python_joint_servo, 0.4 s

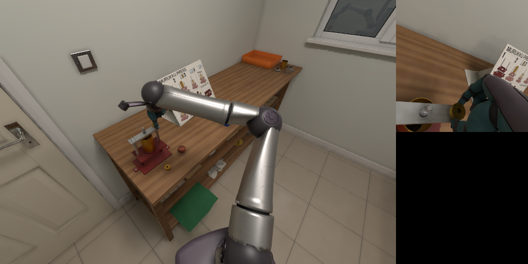R joints 31 61 100 89 -92 79 58, 593 178 196, 0 0 -100, 100 10 0, 13, tips 15 27 125, 17 65 125, 7 44 69, -10 42 62, -21 41 57. Torso joints 619. Base. Camera 23 132 650, 70 -19 -68, -26 -97 0
arm.servo_j([0.537, 1.058, 1.749, 1.547, -1.599, 1.382, 1.008])
arm.gripper.move(0.013)
arm.move_thumb(0.015, 0.027, 0.125)
arm.move_index(0.017, 0.065, 0.125)
arm.move_middle(0.007, 0.044, 0.069)
arm.move_ring(-0.010, 0.042, 0.062)
arm.move_little(-0.021, 0.041, 0.057)
torso.move(0.619)
base.move(0.000, 0.000, 0.000)

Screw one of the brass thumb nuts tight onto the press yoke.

arm.servo_j([0.535, 1.056, 1.749, 1.546, -1.598, 1.383, 1.010])
arm.gripper.move(0.020)
arm.move_thumb(0.014, 0.023, 0.125)
arm.move_index(0.017, 0.070, 0.125)
arm.move_ring(-0.010, 0.041, 0.062)
arm.move_little(-0.021, 0.041, 0.056)
